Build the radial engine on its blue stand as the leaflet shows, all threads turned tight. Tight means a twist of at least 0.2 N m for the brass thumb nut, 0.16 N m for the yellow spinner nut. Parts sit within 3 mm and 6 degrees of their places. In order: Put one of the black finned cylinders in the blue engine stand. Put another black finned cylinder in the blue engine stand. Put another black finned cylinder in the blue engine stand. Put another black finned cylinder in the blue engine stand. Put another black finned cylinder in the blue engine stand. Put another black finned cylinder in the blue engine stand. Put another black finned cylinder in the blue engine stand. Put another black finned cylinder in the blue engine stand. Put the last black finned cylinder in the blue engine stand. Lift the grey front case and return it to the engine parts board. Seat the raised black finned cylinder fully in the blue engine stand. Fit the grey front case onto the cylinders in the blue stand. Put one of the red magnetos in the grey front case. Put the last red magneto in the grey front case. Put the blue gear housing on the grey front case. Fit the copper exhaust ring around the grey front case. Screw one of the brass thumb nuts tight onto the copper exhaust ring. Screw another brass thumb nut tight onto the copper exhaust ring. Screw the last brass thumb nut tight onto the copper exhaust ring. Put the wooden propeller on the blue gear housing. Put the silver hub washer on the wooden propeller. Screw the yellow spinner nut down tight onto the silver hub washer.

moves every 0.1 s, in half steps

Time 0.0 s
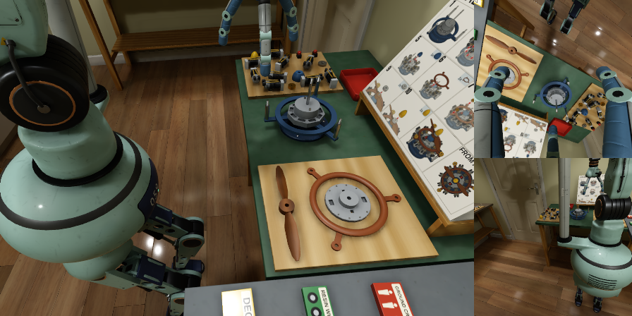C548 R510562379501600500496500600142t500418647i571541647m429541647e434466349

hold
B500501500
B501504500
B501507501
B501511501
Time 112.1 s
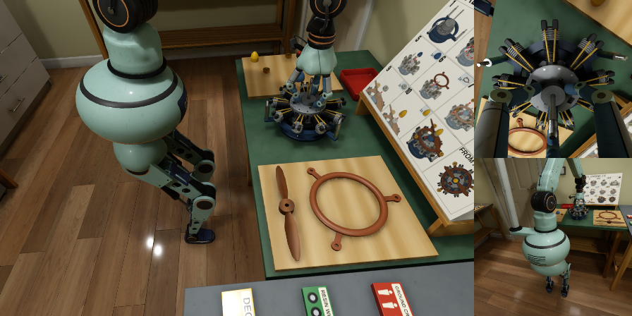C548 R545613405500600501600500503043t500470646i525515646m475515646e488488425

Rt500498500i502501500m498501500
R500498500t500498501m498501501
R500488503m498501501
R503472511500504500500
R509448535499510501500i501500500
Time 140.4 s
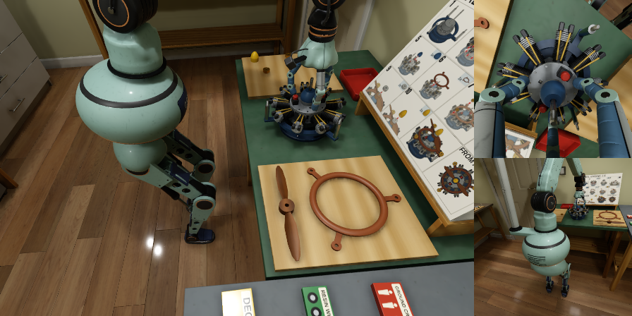C548 R546610406500600499492501600105t500433648i551530651m451528651e486486427

Rt500448482i550528484
Rt500473484i529516483m471517485
Rt500489492i514508489m483510487
Rt500491493
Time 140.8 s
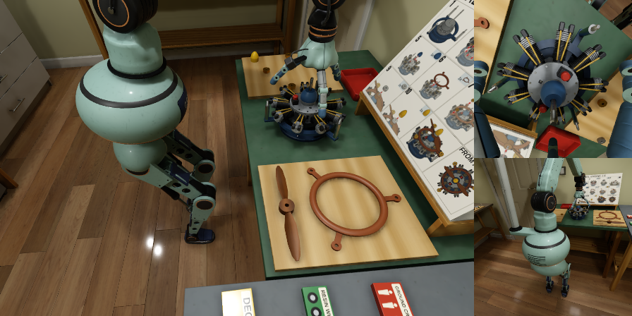C548 R546610406500600499492501600142t500397633i591552633m411551634e486486427

hold
Rt500497496
Rt500502501i498499501m502499501
R502492491500498500500t500505504i495497503m505497503
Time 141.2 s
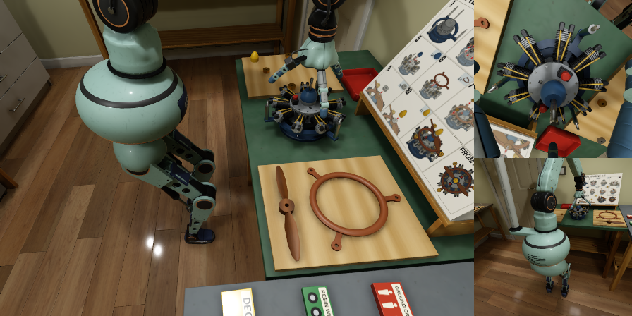C548 R546609406500600499492501600142t500391628i594554630m406554630e486486427

R505480480500496500500m505497504
R509482454500490500500t500504503i496497503m505497503
R512492427501484501500t500504503i498499502m502499502
R519500406501480501500t500509505i492495506m509495506
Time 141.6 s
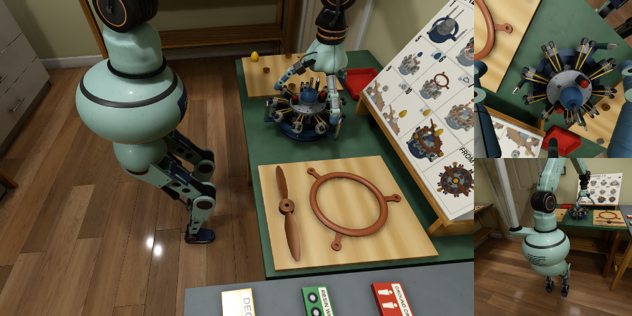C548 R547606396500600500485500599142t500396632i589551633m412551634e486487423

R521502394500478500500t500503502i498499502m502499502
R521500392499476499500t500507504i490494506m511494506
R521500392499476499500t500497499i502502498m497502497
R519504390500476500500
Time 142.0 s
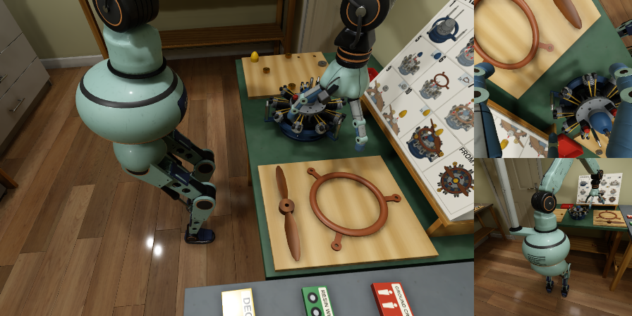C548 R552607370499600500465500594142t500402635i584548637m417548637e491495411

R521508389500476500500t500496498i505503496
R522524390499476499500
R522544390500478497500
R518560403500480497500
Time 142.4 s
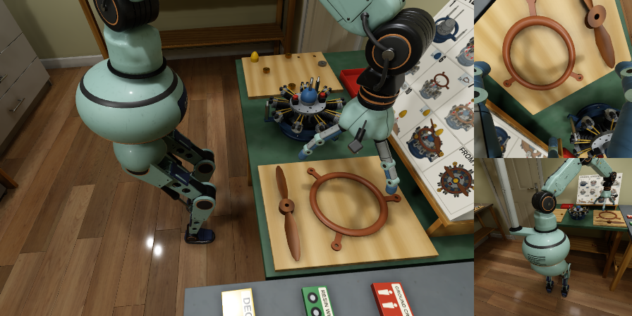C548 R556613346500600501449499586142t500399634i587550634m413550634e496509397

R516570420499482499500
R511560450499488499500
R505540477
R503520494
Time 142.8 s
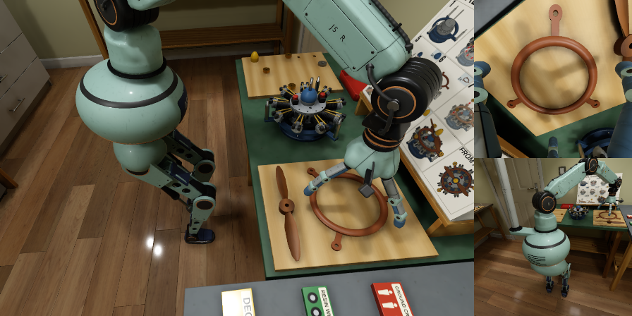C548 R558624336500600501443499582142t500399634i587550634m413550634e499524388

R501508499
hold
hold
R499504501t500503502i498499502m502499502
R500510500t500504503i496498503m504498503
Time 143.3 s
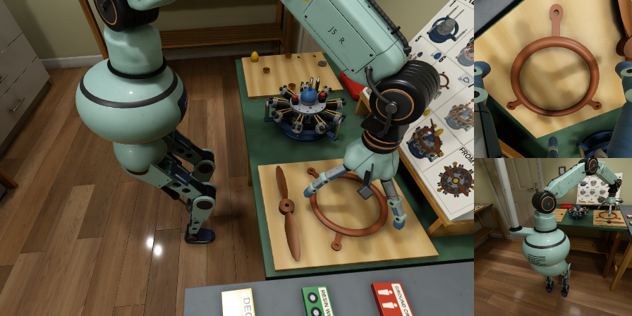C548 R558625336500600500443500582142t500399634i587550634m413550634e499524388

R497520497t500510506i488493508m512493508
R496528496t500504502i496498502m505497503
R496530496t500499499i502501499m498501499
R496528496t500502502i498499502m500500501
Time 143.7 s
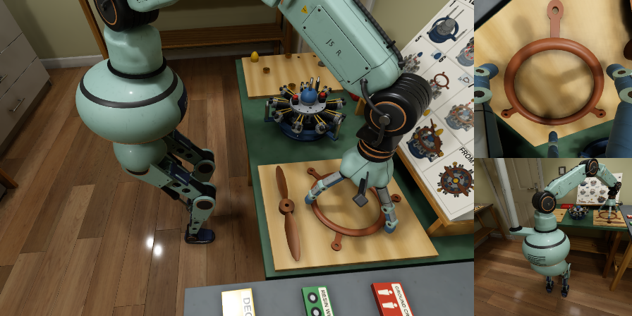C548 R557630335500600500443500582142t500405638i581547639m420546639e500527387

R497522497t500498499i501500500m499501499
R499514499t500507504i490494506m510494506
R499506499t500504503i497498503m503498503
Rt500508506m501499502
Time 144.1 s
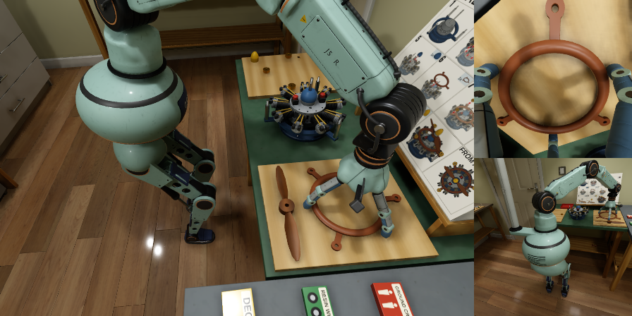C548 R557633335500600500443500582142t500407640i580546640m421546641e500529386

Rt500502501i495497503m503498502
Rt500510504i484491507m515491506
Rt500518506i472484509m527484509
Rt500520507i470483509m528484509
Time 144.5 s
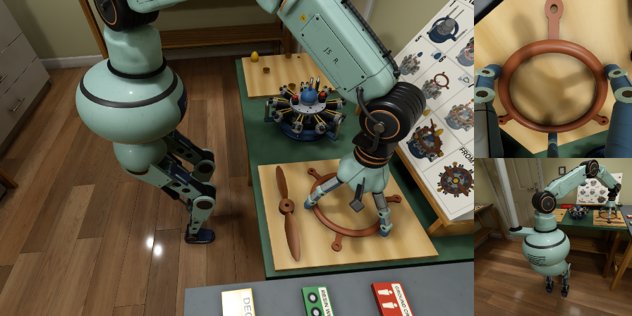C548 R557633335500600500443500582142t500410641i577544642m423543642e500528386

R499504501t500519506
R499496501m527486508
R499482504
R498456517500506500500
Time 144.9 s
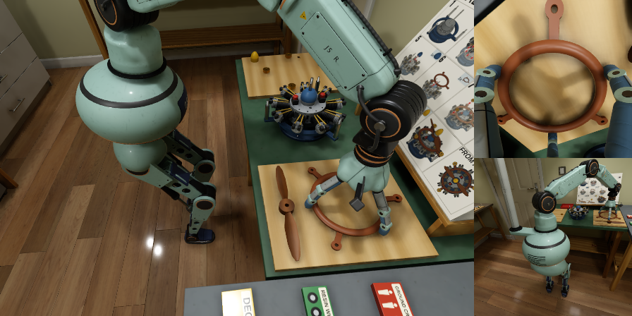C548 R557632335500600500443500582142t500411642i576544642m423543642e499527386

R494432533500514500500
R490420558499526501500
R487416583499536501500
R482416597500540500500
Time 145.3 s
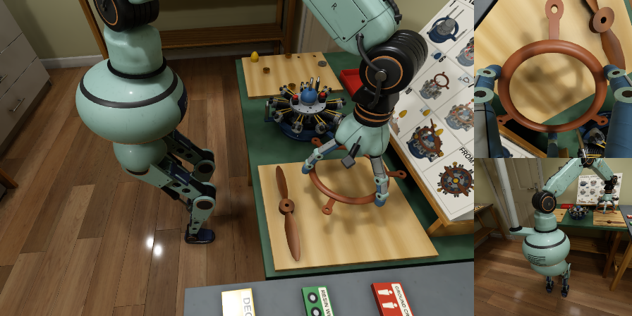C548 R555616347500600499459501591142t500411642i576544642m423543642e496510396

R482414603501544501500
R480416604501544501500
R480422604501544501500
R482438603501544501500
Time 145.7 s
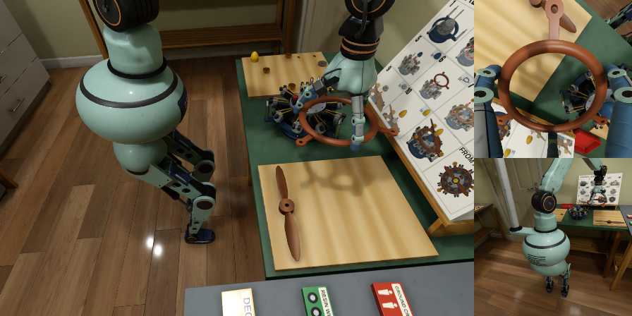C548 R551598370501600499491501600142t500411642i576544642m423543642e487491412

R482456603501544501500
R483482604501544501500
R482508603501544501500
R484536594501540501500
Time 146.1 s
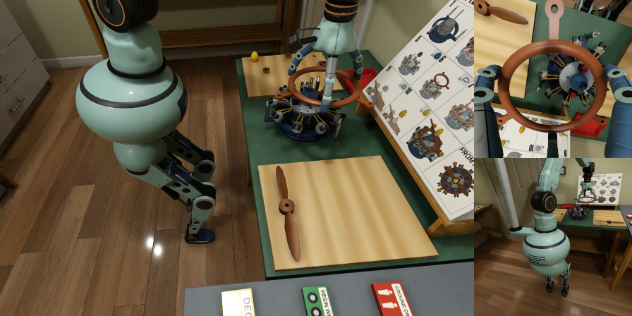C548 R547593392501600499524501597142t500411642i576544642m423543642e480483423

R487556583501534501500
R490562556501522501500
R494562533501514501500
R498546514
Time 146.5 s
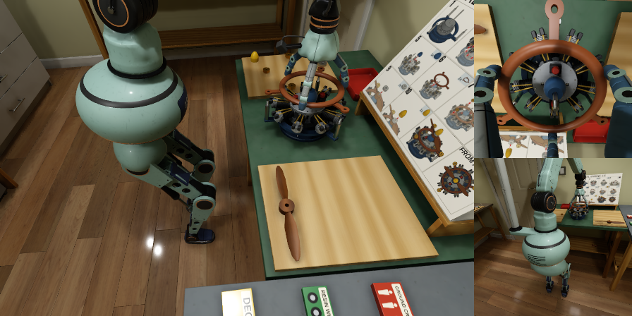C548 R545606405500600499542501591142t500411642i576544642m423543642e484485427

R500528503
R499514499
hold
hold
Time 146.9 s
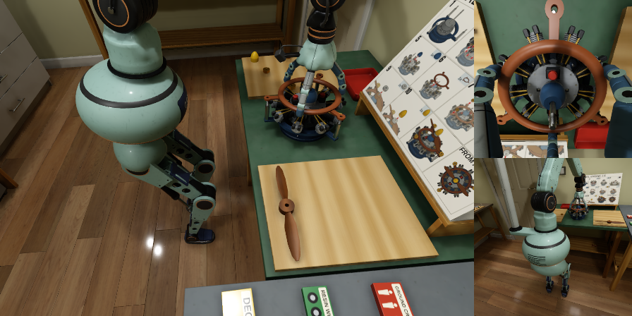C548 R545610406500600499543501590142t500411642i576544642m423543642e486486426

R500498500
hold
R501504501
R501508501503498500500
R501510501
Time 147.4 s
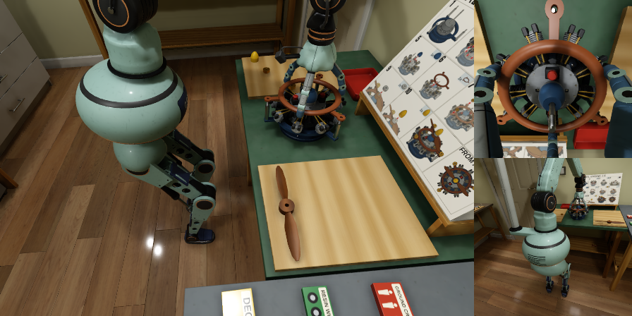C548 R545611406500600501542500591142t500411642i576544642m423543642e487487426

R501510499
R500508500
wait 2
Ri472486508
hold
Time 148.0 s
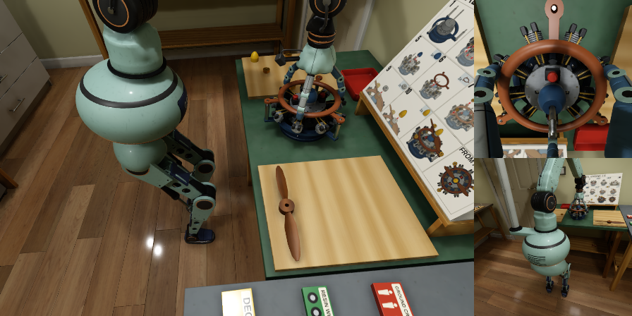C548 R545613406500600501542499591142t500411642i576544642m424543642e488487426

R500504500
R500510500
R500512500
R500510500
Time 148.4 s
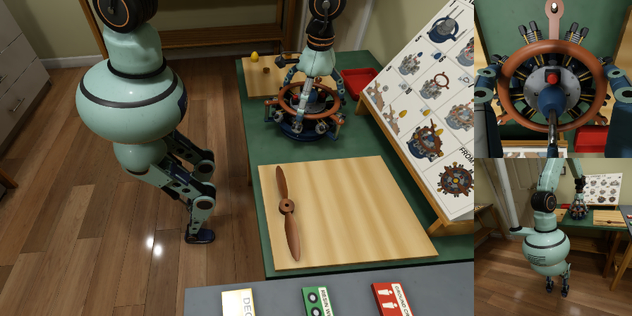C548 R545614406500600501542499591142t500411642i576544642m424543642e489488426

R500506500
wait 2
Rt500509503i486493505m513493505
Rt500499500i500500501m500500501
Rt500498499i502501499m498501499
Rt500496497i504502497m497502497
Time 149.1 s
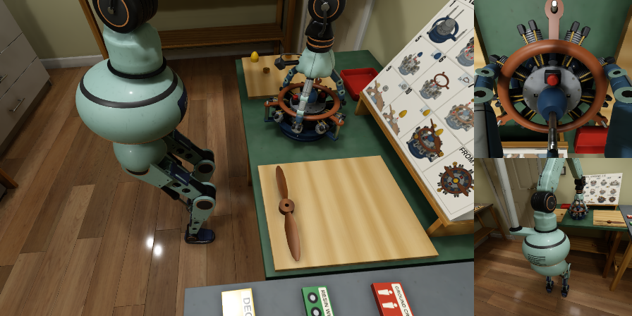C548 R545615406500600501542499591142t500409641i578545642m421544641e489488425

Rt500494495i505503495m495503495
Rt500494496i506504495m494504495
Rt500497498i503502497m497503497
Rt500499500i502501499m499502499
Rm500501500
R500498500
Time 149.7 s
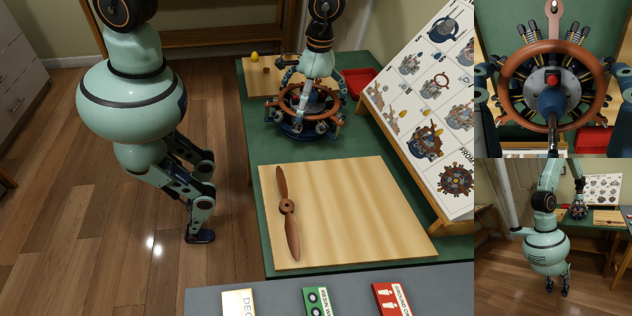C548 R545615406500600501542499591142t500403637i584548637m417548637e489489425

hold
hold
hold
R500490503
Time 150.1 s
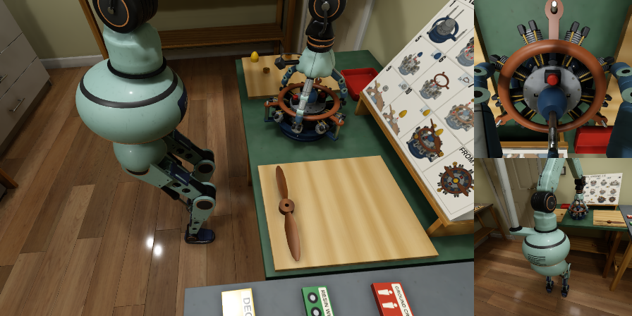C548 R545615406500600501542499591142t500403637i584548637m416549637e489488425

R500474511500498500500
R497452533500494500500
R494436557500492500500t500505504i495498504m503498503
R492438582500488500500t500511508i490495508m509495508
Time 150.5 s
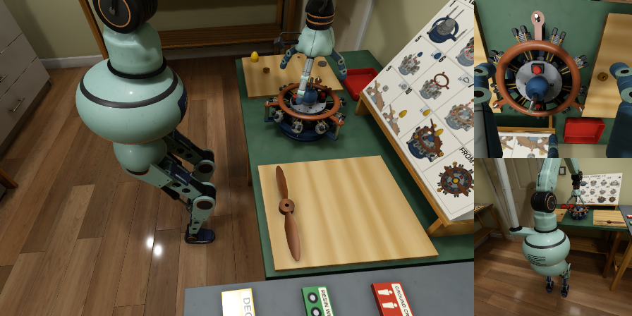C548 R545605413500600500539499592142t500404637i583548638m417548637e483483430

R493450599499484501500t500512508i490495508
R492472604499484501500t500511506i489494506m510494507
R490490605500484500500t500509503i488493504m512493504
R493498597503486500500t500507502i489493502m512492503
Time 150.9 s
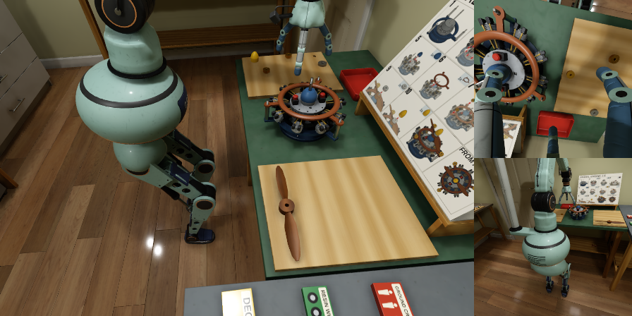C548 R543598435500600499528501596142t500418646i570541646m428542646e477479439

R494500587501488501500t500505501i488493501m510494501
R496500561501492501500t500504500i490494500m510494500
R497504536501494499500t500505500i490494500m510495500
R499514513t500509500i490494500m510494500
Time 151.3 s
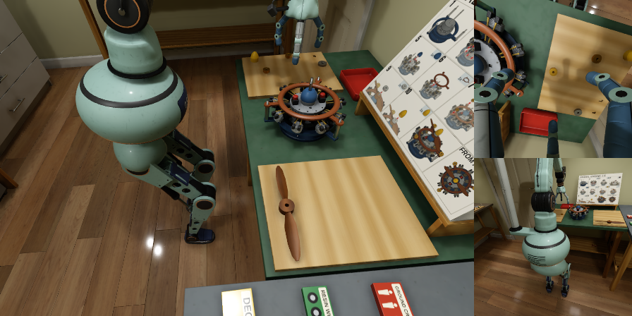C548 R542599450501600499521501598120t500426647i555532647m443533647e476478443

R500528503t500510500i490494500m510494500
R501548499t500510500i490494500m510494500
R501564499t500509500i490494500m510494500
R500570500t500508500i490494500m510494500
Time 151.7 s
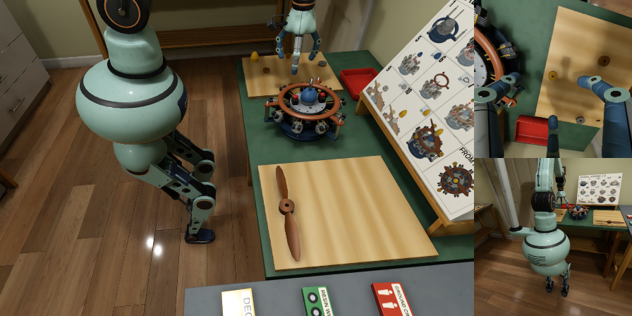C548 R542610450500600500521500598093t500438647i544525647m455526647e482482444

R500566500t500509500i490494500m510494500
R500548500500500500500t500509500i490494500m510494500
R499530499t500510500i489494500m511494500
R500514500t500510500i489494500m511494500
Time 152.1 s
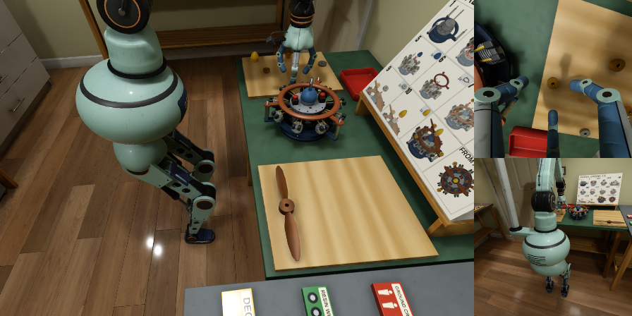C548 R542619450500600500520500598071t500448647i533519647m465520647e489487445

Rt500511500i490494500m511494500
R500500500t500512500i495497500m505497500
Rt500513500i496498500m505497500
Rt500513500
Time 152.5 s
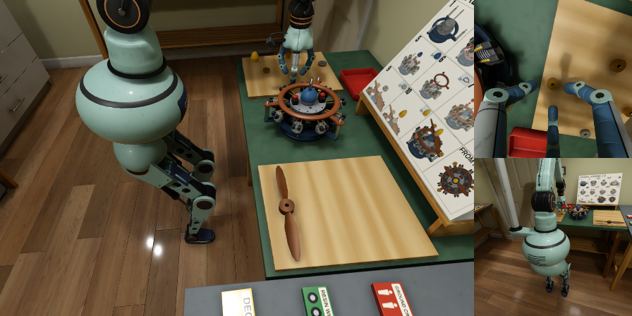C548 R542620450500600500521500598045t500465647i524514647m475514647e489488445

Rt500503499i495497499m505497499
Rt500504500i499500500m501499500
Rt500507498i493496497m507496497
Rt500516495i486492493m515491493
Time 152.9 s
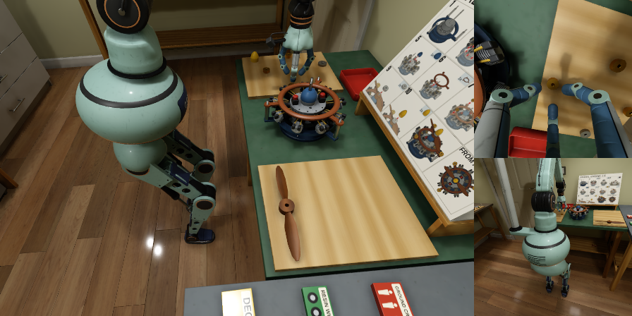C548 R542620450500600500521500598037t500471647i521512646m478512646e489488445

Rt500503500i502501501m498501501
Rm494504502
hold
Rt500497501
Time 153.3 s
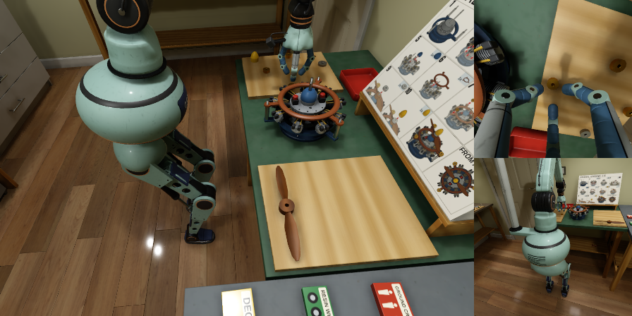C548 R542620450500600500521500598036t500474647i522513647m478513646e489488445

Ri502501500
R500504500
R499512499
R499522499
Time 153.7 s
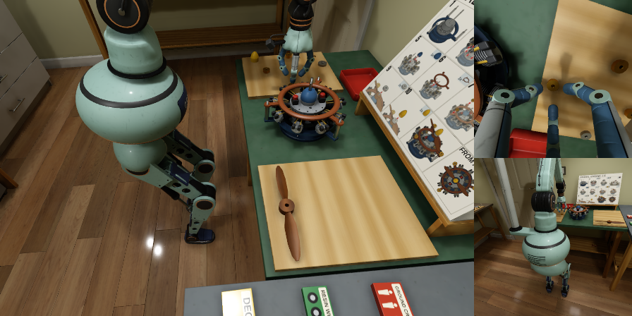C548 R542622449500600500520500598038t500473647i523514647m477514646e490488445

R500530500
R500536500
R500536500t500505500i496497500m503498501
R500526500i495497500m508495501
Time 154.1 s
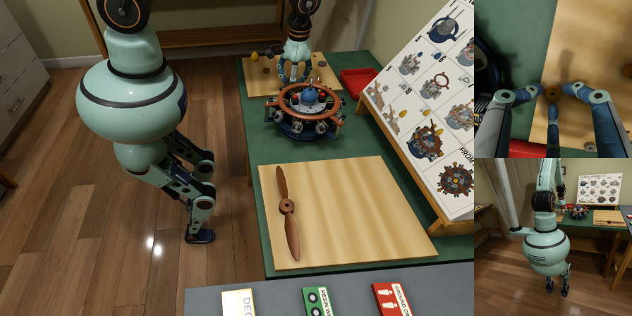C548 R542629449500600500520500598034t500475647i522513647m478513647e494492445

R500516500t500506500m508495500
R500508500t500506500i495497500
Rt500503500i497499500m502499499
Rt500506498i492496497m508496497
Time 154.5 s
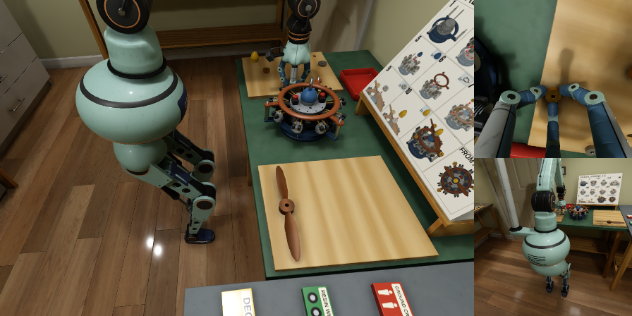C548 R542631449500600500521500598023t500480647i518510647m484509647e496494445

Rt500511494i486492492m515491492
Rt500515492i481489488m519488488
Ri482490490m518489489
Rm518489489
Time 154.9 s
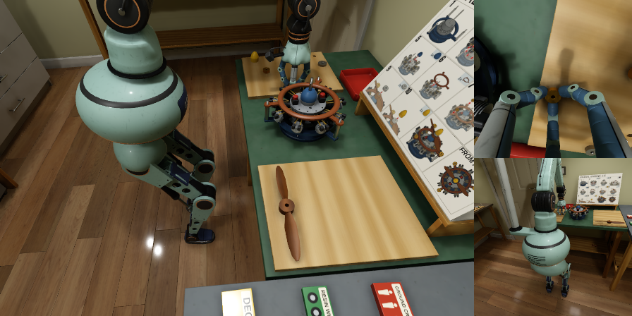C548 R542631449500600500521500598019t500482646i516509646m486508646e496494445

R500490500i483490490
R500476500
R500454497
R501432493500498500500
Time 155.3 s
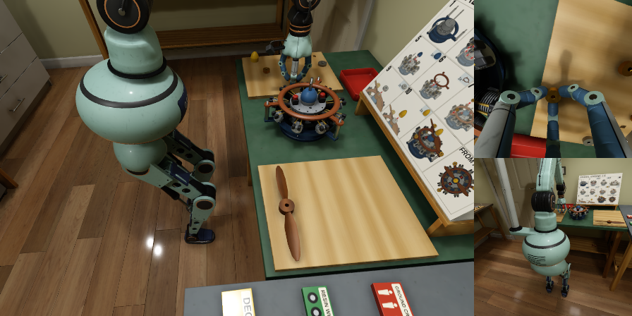C548 R542623449500600500520500598019t500482646i516509646m486508646e492490445

R506420476501488501500
R514414453501478501500t500515493i481489489m520489488
R522414428500466500500t500517492i479487487m522487486
R527416408500456500500t500519490i477486485m524486484
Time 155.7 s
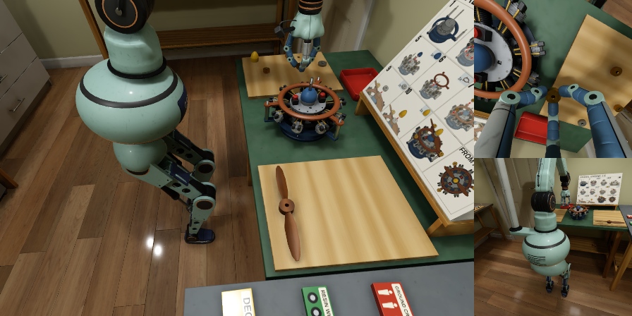C548 R545607439500600500505500600019t500482646i516509646m486508646e483482440

R531428398500452500500i476486484m524485483
R529444397500450500500
R529466397497450500500
R531486398497452500500
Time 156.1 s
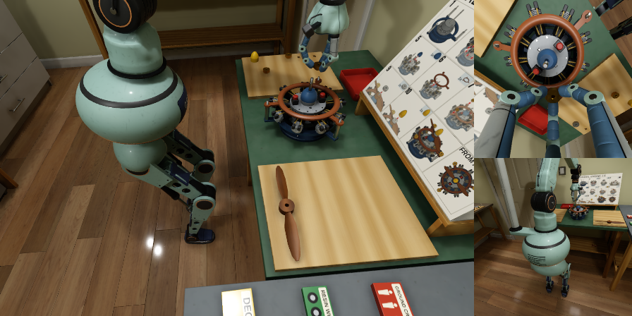C548 R552594414500600500464500593019t500482646i516509646m486508646e481481432

R532498397500450500500
R532502397500450500500
R530514400499454499500
R527528408499456499500
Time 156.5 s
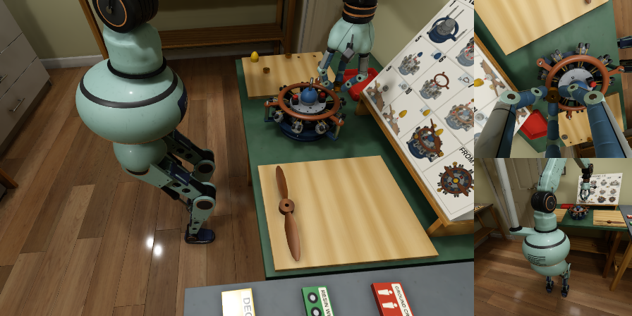C548 R558596391500600501433500574019t500482646i516508646m486508646e488488422

R521546430499466499500
R515558454499478499500
R507550477499488499500
R501532493
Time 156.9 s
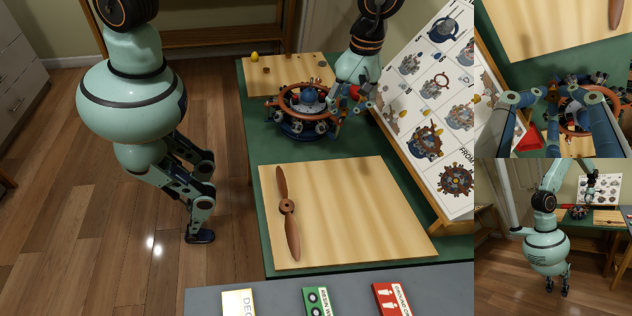C548 R561606382500600500423500564019t500482646i516508646m486508646e494497415

R499516501
hold
hold
hold
R501504499499500499500
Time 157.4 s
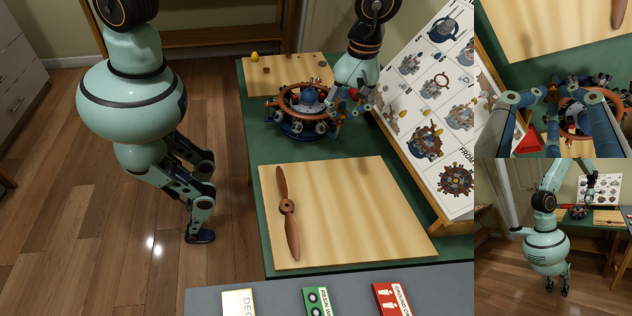C548 R561608383500600500423500564019t500482646i516508646m486508646e495497415

R501508499
R500512500
R500512500
R500510500
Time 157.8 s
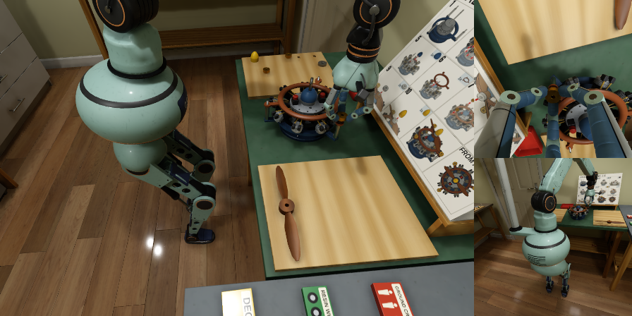C548 R561610383501600499423501564019t500482646i516509646m486508646e496498415

R501508499
hold
R501502499
hold
hold
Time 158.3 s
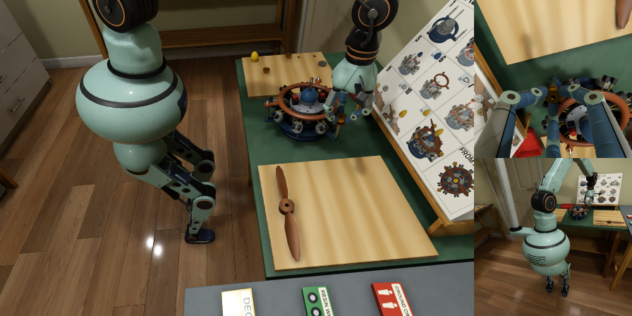C548 R561611383501600499423501564019t500482646i516509646m486508646e496498415

R501500499501546499500t500524486i470484478m529481477
R501500499500592500500t500525485i469483477m530480476
R501502499500610500500i468483477m530480475
R500502497500612500500
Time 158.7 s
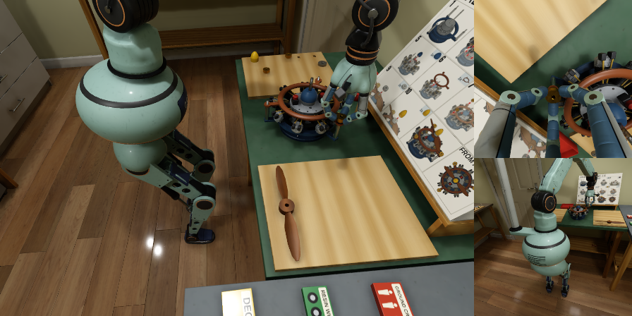C548 R561611383501600499467501594018t500483645i516509645m486508646e496498415

R500500497501610501500
R499502499501608501500t500525485i468482476m531480474
R499502499500612500500
R499500499500612500500
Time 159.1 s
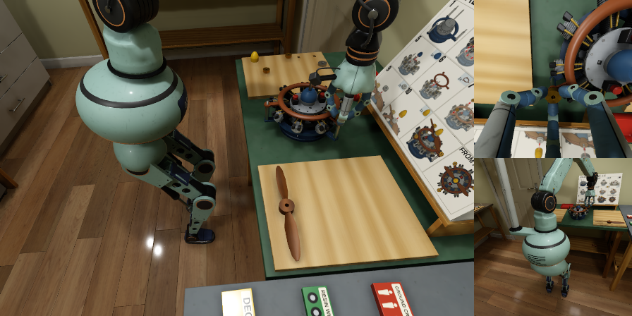C548 R561611382501600500547500588018t500483645i516509645m486508646e496498414

R499500501501612501500
R499502501501610501500
R499502501500610500500
R499502501500610500500
